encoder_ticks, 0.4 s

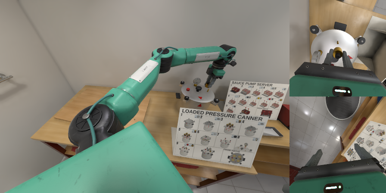R joints 107 44 -82 130 -69 97 -92, 398 -150 1145, 0 0 -100, 0 100 0, 110. L joints 100 29 -99 52 -81 92 -15, 778 301 1074, -1 0 -100, -62 -79 0, 31. Torso joints 655. Base. Head 57 41. Camera 103 70 1454, 40 63 -66, 84 -54 0
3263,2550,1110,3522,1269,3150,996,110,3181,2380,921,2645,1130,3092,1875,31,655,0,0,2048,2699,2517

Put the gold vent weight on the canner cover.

3263,2550,1110,3522,1269,3150,995,110,3167,2382,922,2647,1127,3076,1875,22,656,0,0,2048,2698,2517
